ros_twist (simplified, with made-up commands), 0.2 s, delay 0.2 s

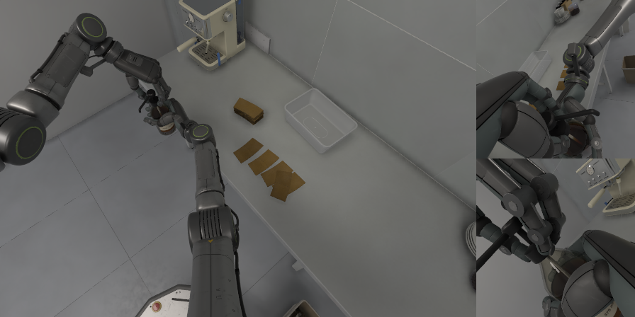R 801 115 170, 0 97 -23, 100 0 -1, 17, tips 17 30 145, 24 71 147, 6 60 147, -15 71 144, -33 105 130. L 798 71 251, -6 -1 -100, 0 100 -1, 24, tips 19 -34 148, 28 -76 149, 8 -76 149, -12 -51 66, -26 -50 61. Camera 260 -273 900, 47 7 -88, 9 -100 -3

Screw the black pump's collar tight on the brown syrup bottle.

right_twist: {linear: {x: -0.001, y: 0.001, z: 0.001}, angular: {x: 0.00, y: 0.00, z: 0.00}}
right_gripper: {position: 0.002}
right_thumb: {thumb_x: 0.000, thumb_y: 0.000, thumb_z: 0.000}
right_index: {index_x: 0.000, index_y: 0.000, index_z: 0.000}
right_middle: {middle_x: 0.000, middle_y: 0.000, middle_z: 0.000}
right_ring: {ring_x: 0.000, ring_y: 0.000, ring_z: 0.000}
right_little: {little_x: 0.000, little_y: 0.000, little_z: 0.000}
left_twist: {linear: {x: 0.001, y: 0.002, z: 0.111}, angular: {x: 0.00, y: 0.00, z: 0.00}}
left_gripper: {position: 0.028}
left_thumb: {thumb_x: 0.002, thumb_y: 0.007, thumb_z: 0.002}
left_index: {index_x: 0.000, index_y: -0.008, index_z: 0.000}
left_middle: {middle_x: 0.000, middle_y: -0.006, middle_z: 0.001}
left_ring: {ring_x: 0.000, ring_y: 0.000, ring_z: 0.000}
left_little: {little_x: 0.000, little_y: 0.000, little_z: 0.000}
